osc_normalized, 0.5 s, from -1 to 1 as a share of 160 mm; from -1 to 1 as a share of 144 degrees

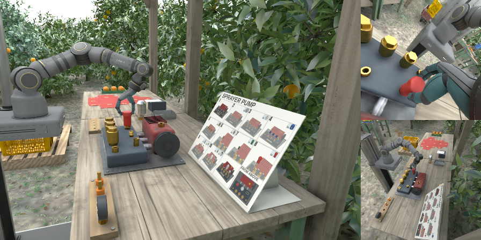R 464 -87 141, 10 -3 -99, -95 29 -10, 38, tips 15 13 104, 20 64 105, 5 64 105. Base. Camera 310 -1190 412, 35 90 -27, 94 -35 3

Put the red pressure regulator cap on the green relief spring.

[0.001, -0.001, 0.007, -0.003, -0.001, 0.178, -0.16, -0.004, -0.109, 0.013, 0.006, 0.076, 0.006, 0.000, 0.068, 0.008, 0.000, 0.000, 0.000]
